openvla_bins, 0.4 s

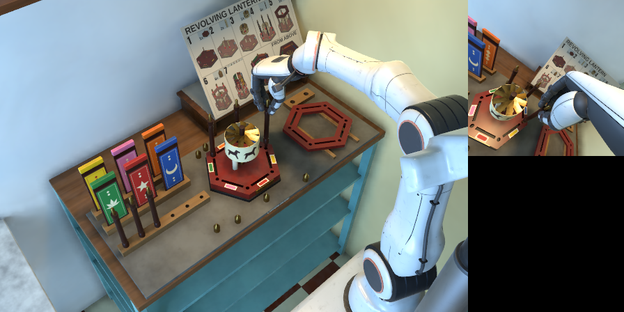R 97 -140 1318, 2 64 77, -63 -59 50, 6, tips 22 53 176, 34 80 178, 9 80 178, -14 58 83, -29 54 77. Base. Camera 1129, -2 -66 -75

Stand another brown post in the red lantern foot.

128 134 137 128 128 128 0 128 128 128 128 128 128 128 128 128 128 128 128 128 128 128 128 128 128
